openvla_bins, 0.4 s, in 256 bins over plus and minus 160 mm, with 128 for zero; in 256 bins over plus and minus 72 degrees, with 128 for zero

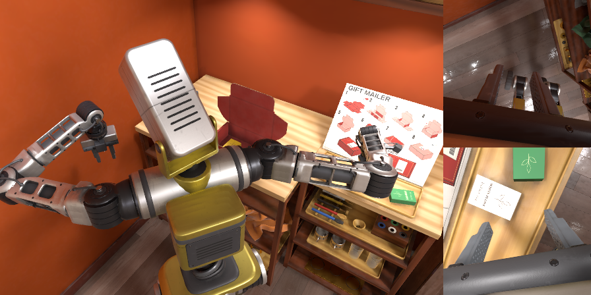R 579 106 1272, 36 71 60, 0 64 -77, 76. L -401 31 1164, -4 64 77, 93 -25 25, 40. Base. Camera 1036, -2 -74 -67

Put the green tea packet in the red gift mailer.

194 147 113 131 143 135 177 128 128 128 128 128 128 92 128 128 128
